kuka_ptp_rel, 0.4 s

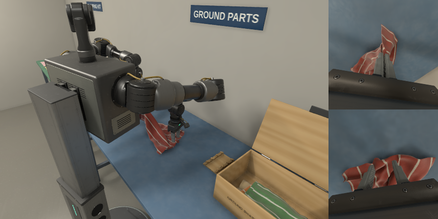R joints 79 20 -113 104 -67 -16 79, 438 -151 42, 0 0 -100, -100 -7 0, 43. L joints 95 30 -107 114 -65 -1 83, 467 158 174, 0 -16 -99, 100 0 0, 2. Torso joints 865. Base. Camera -370 -711 803, 68 54 -49, 62 -79 -1

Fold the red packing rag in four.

R: PTP_REL {A1 -2.59, A2 -0.59, A3 -0.70, A4 -2.63, A5 1.69, A6 -1.59, A7 -1.87}
L: GRIP(0.0)
